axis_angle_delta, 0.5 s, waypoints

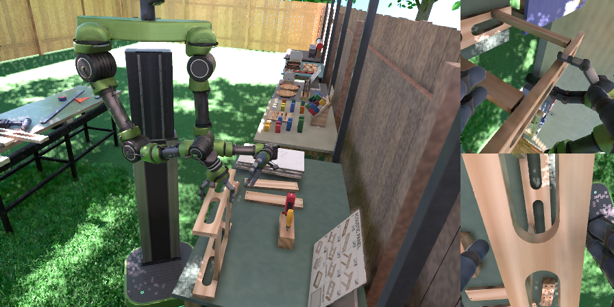R 471 213 1123, -4 2 -100, -44 -90 0, 103, tips 0 -60 145, 12 60 146, -12 60 147. L 376 393 1140, 59 -69 -43, 45 -16 88, 104, tips 0 61 145, 12 -60 146, -12 -60 146. Base. Camera 1470 -70 1867, -84 28 -46, 28 96 6

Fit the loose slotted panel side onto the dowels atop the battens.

right position: 0.0 0.0 2.7; rotation: 0.98 0.18 0.00 0.2; gripper: 10.5; thumb: 0.0 -0.1 0.0; index: 0.0 0.0 0.0; middle: 0.0 0.0 0.0
left position: 1.3 -1.2 1.3; rotation: 0.73 0.66 0.17 8.3; thumb: 0.0 0.0 0.0; index: 0.0 0.0 0.0; middle: 0.0 0.0 0.0
base: 0.0 0.0 0.0
